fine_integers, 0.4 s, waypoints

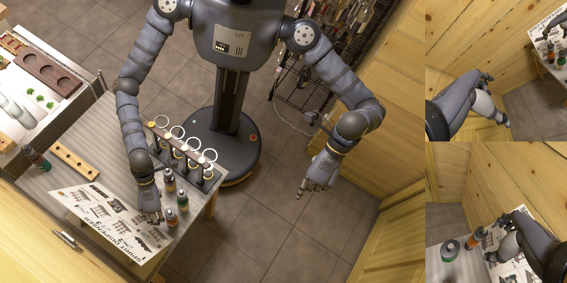R 666 -86 242, -2 13 -99, 92 39 3, 73, tips 15 3 124, 21 90 126, 4 92 125, -13 92 122, -27 87 109. L 521 341 501, 0 0 -100, -97 26 0, 72, tips 15 12 123, 15 -106 124, 6 -44 74, -10 -40 66, -21 -39 60. Base. Camera 920 121 1463, -41 -8 -91, -27 96 4
66638,-8648,24241,-16848,-25395,-1485,7322,1494,318,12448,2130,9033,12558,435,9247,12529,-1260,9237,12167,-2737,8721,10929,52091,34117,50119,19103,-24910,21,7198,1502,1230,12298,1485,-10563,12367,628,-4373,7420,-1003,-3998,6628,-2103,-3867,5997,0,0,0

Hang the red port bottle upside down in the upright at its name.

62545,-14623,18949,-15990,-21957,-5093,5146,1511,2003,12446,2129,7813,12540,437,8174,12531,-1259,8367,12167,-2744,8558,10915,52067,34016,50168,19111,-24919,11,7151,1503,1198,12309,1453,-10654,12374,625,-4377,7500,-1008,-4003,6620,-2104,-3848,6030,7,-1,-1
